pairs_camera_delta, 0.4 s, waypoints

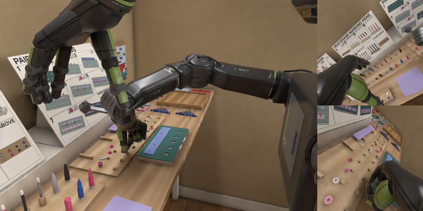R -94 140 776, 0 94 34, 22 -33 92, 2, tips 18 34 106, 18 57 108, 6 44 66, -10 41 59, -21 41 54. L -104 -13 352, 0 94 34, 94 11 -31, 96, tips 15 12 123, 21 -106 124, 4 -106 125, -13 -107 122, -28 -104 102. Base. Camera 435, 0 -94 -34

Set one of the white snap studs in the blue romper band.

R: position x=+38 y=-4 z=+16 rotation rx=-0.5 ry=-13.2 rz=-5.2 grip=-1 thumb thumb_x=+0 thumb_y=+3 thumb_z=-2 index index_x=+0 index_y=-4 index_z=-2 middle middle_x=+0 middle_y=+0 middle_z=+0 ring ring_x=+0 ring_y=+0 ring_z=+0 little little_x=+1 little_y=-1 little_z=+1 | L: position x=+0 y=+0 z=-1 | base forward=+0 left=+0 turn_left=+0.0
